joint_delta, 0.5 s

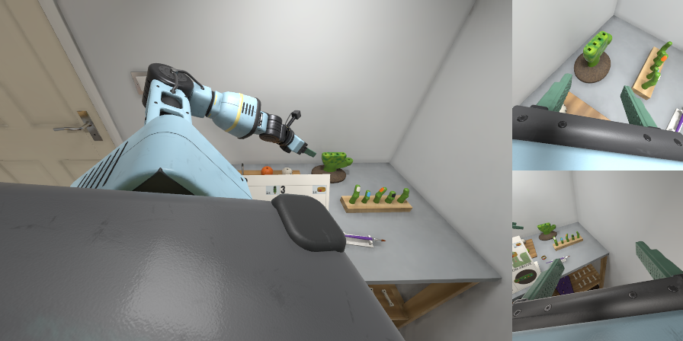R joints 86 44 -20 137 -110 81 19, 434 -140 506, 70 64 -31, 71 -66 23, 110. L joints 52 106 -60 102 51 -11 -129, 461 655 214, 79 18 -58, 19 -98 -4, 75. Torso joints 457. Head 75 38. Camera 105 83 606, 20 76 -62, 97 -26 0

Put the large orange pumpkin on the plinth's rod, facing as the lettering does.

R501500500500500500500500 L320514565409709576353500 E500500
